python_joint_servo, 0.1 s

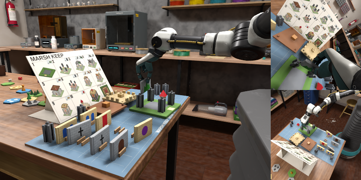R joints 12 61 74 50 -55 1, 449 -674 143, -4 -14 -99, 97 -26 0, 7, tips 15 34 125, 24 56 126, 6 57 126, -10 43 56, -22 42 51. Torso joints 347. Base. Camera 224 235 357, 28 -92 -27, -96 -29 0
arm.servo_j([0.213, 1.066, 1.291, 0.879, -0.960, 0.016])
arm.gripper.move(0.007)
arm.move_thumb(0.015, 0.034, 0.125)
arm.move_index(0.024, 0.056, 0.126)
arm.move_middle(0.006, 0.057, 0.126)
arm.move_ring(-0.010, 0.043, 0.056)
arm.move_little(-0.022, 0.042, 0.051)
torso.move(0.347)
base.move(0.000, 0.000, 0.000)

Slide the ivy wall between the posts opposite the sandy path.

arm.servo_j([0.215, 1.054, 1.281, 0.871, -0.952, 0.008])
arm.gripper.move(0.000)
arm.move_thumb(0.015, 0.041, 0.123)
arm.move_index(0.023, 0.052, 0.125)
arm.move_middle(0.006, 0.053, 0.124)
arm.move_ring(-0.010, 0.042, 0.057)
arm.move_little(-0.021, 0.042, 0.052)
